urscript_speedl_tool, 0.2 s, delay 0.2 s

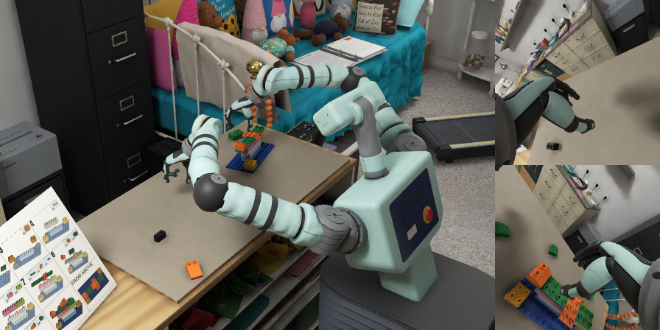R -29 948 1762, -1 100 -1, -93 0 38, 50, tips 12 8 104, 20 70 105, 5 71 105. L -210 998 1530, 0 100 0, 100 0 -7, 31, tips 13 -9 104, 13 -69 105, 5 -37 63. Base. Camera 1092, 0 53 85, 100 1 0

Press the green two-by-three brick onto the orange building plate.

speedl(in_tool([-0.006, -0.001, 0.000, 0.00, 0.00, 0.00]), a=5) # right
rq_move(96) # right
set_thumb([0.000, 0.000, 0.000]) # right
set_index([0.000, 0.000, 0.000]) # right
set_middle([0.000, 0.000, 0.000]) # right
speedl(in_tool([0.004, 0.003, -0.002, 0.00, 0.00, 0.00]), a=5) # left
rq_move(156) # left
set_thumb([0.000, 0.000, 0.000]) # left
set_index([0.000, 0.000, 0.000]) # left
set_middle([0.000, 0.000, 0.000]) # left
set_base([0.112, -0.135, 0.00])
